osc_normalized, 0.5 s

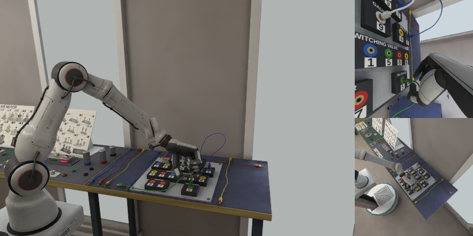R 456 -472 921, -47 -40 -79, 65 -76 0, 8, tips 24 46 155, 25 88 157, 9 61 105, -14 57 93, -31 57 83. Base. Camera -541 -717 1477, 92 28 -26, 29 -96 -2

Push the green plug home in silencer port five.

[-0.010, 0.004, 0.010, 0.000, 0.000, 0.000, 1.00, 0.002, 0.032, -0.001, 0.005, -0.039, 0.004, 0.000, 0.000, 0.000, 0.000, 0.000, 0.000, -0.001, -0.008, 0.006, 0.000, 0.000, 0.000]
